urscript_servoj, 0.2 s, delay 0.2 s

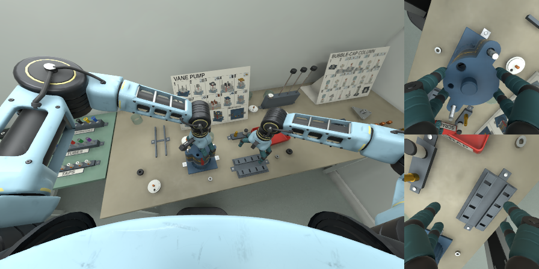R joints 74 61 -99 115 -108 72 15, 402 -236 879, 0 0 -100, -74 -68 0, 96, tips 18 -56 132, 19 57 132, -19 57 131, -19 -56 131. L joints 97 14 -117 103 -89 64 128, 391 5 919, 0 -1 -100, 75 66 0, 70, tips 19 42 131, 19 -44 131, -19 -43 131, -19 42 131. Torso joints 760. Base. Head 0 57. Camera 124 -2 1447, 54 0 -84, 0 -100 0
servoj([1.2866, 1.0668, -1.7308, 2.0053, -1.8830, 1.2590, 0.2553]) # right
rq_move(35) # right
set_thumb([0.018, -0.056, 0.132]) # right
set_index([0.019, 0.057, 0.132]) # right
set_middle([-0.019, 0.057, 0.131]) # right
set_ring([-0.019, -0.056, 0.131]) # right
servoj([1.6993, 0.2521, -2.0344, 1.7957, -1.5468, 1.1155, 2.2337]) # left
rq_move(95) # left
set_thumb([0.019, 0.042, 0.131]) # left
set_index([0.019, -0.044, 0.131]) # left
set_middle([-0.019, -0.043, 0.131]) # left
set_ring([-0.019, 0.042, 0.131]) # left
set_torso([0.760])
set_base([0.000, 0.000, 0.0000])
set_head([-0.0013, 0.9953])

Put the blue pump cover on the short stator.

servoj([1.2755, 1.1005, -1.7379, 1.9919, -1.8835, 1.2335, 0.1778]) # right
rq_move(101) # right
set_thumb([0.018, -0.041, 0.126]) # right
set_index([0.019, 0.041, 0.125]) # right
set_middle([-0.019, 0.040, 0.125]) # right
set_ring([-0.019, -0.039, 0.122]) # right
servoj([1.7322, 0.2694, -2.0110, 1.8213, -1.5205, 1.1431, 2.2315]) # left
rq_move(48) # left
set_thumb([0.019, 0.054, 0.131]) # left
set_index([0.019, -0.053, 0.131]) # left
set_middle([-0.019, -0.053, 0.131]) # left
set_ring([-0.019, 0.052, 0.131]) # left
set_head([-0.0026, 0.9959])
